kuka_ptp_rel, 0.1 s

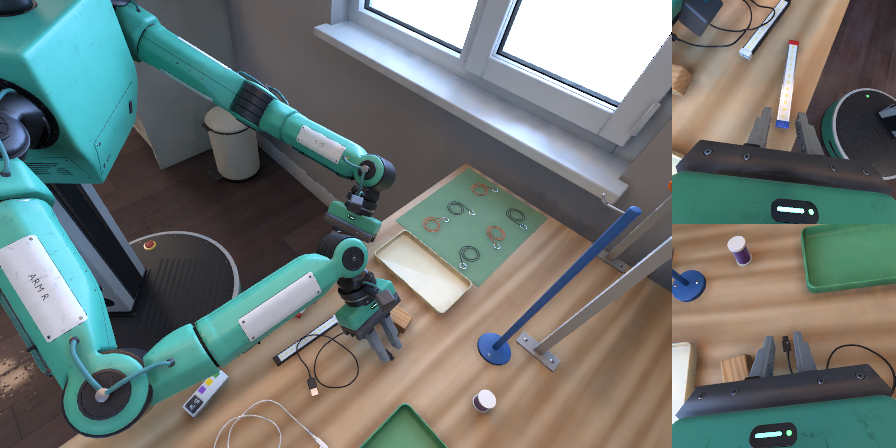R joints 52 48 -56 92 -156 89 82, 705 -441 27, 45 -50 -74, -74 -67 0, 25. L joints 64 -16 -53 40 -97 86 -80, 611 -245 26, -39 -56 -73, -82 57 0, 33. Torso joints 566. Camera 558 -693 691, 7 64 -77, 100 -4 5

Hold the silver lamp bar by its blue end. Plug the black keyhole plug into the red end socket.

R: PTP_REL {A1 -0.14, A2 -0.08, A3 -0.09, A4 -0.23, A5 -0.14, A6 -0.28, A7 0.09}
L: PTP_REL {A1 -0.08, A2 -0.10, A3 -0.07, A4 -0.36, A5 -0.02, A6 -0.16, A7 -0.32}
